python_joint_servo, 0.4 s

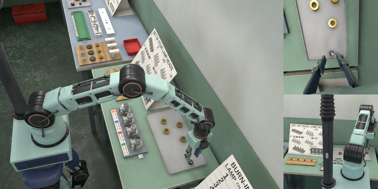R joints 11 62 -4 67 4 52 62, 637 -141 75, -1 0 -100, 98 21 -1, 40. Torso joints 436. Base. Camera 203 -697 1182, 20 65 -73, 97 -25 4
arm.servo_j([0.188, 1.080, -0.071, 1.176, 0.078, 0.901, 1.087])
arm.gripper.move(0.040)
torso.move(0.436)
base.move(0.000, 0.000, 0.000)

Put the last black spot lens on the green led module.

arm.servo_j([0.191, 1.110, -0.071, 1.159, 0.078, 0.879, 1.082])
